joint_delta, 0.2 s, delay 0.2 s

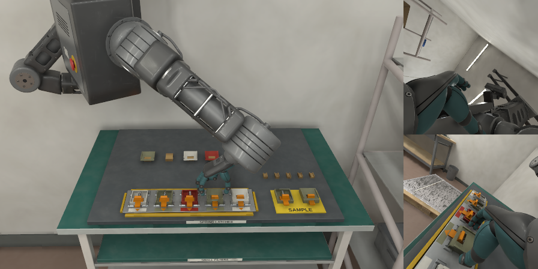R joints 41 57 -88 104 91 -70 -111, 257 -231 64, -1 -2 -100, -88 48 0, 67, tips 15 6 124, 24 88 125, 7 88 125, -10 40 65. L joints -54 13 -7 138 155 -81 13, 146 147 518, -40 -20 90, -79 57 -22, 96, tips 15 12 123, 21 -106 124, 4 -106 125, -13 -107 122. Torso joints 566. Base. Camera -231 -990 873, 42 73 -54, 87 -50 0

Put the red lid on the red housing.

R534422523485506457569499t500501500i500501500m500501500r500500501 L500500501500500500500500t500500500m500500500 B500500500
